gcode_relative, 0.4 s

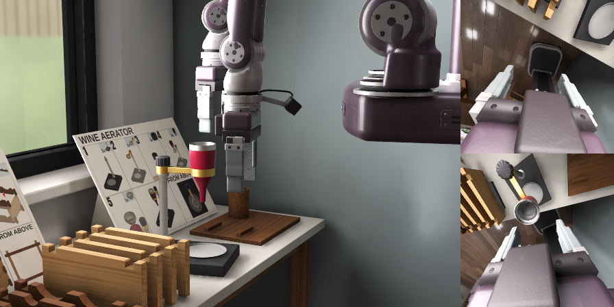R 422 -78 308, 0 0 -100, -31 -95 0, 76. L 319 141 240, 0 0 -100, 0 -100 0, 94. Base. Camera 70 1258 481, 23 -96 -17, -97 -24 0

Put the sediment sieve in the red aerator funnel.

T1 G91 G1 X-51.8 Y-15.9 Z9.0
T2 G91 G1 X-0.4 Y-0.1 Z0.1
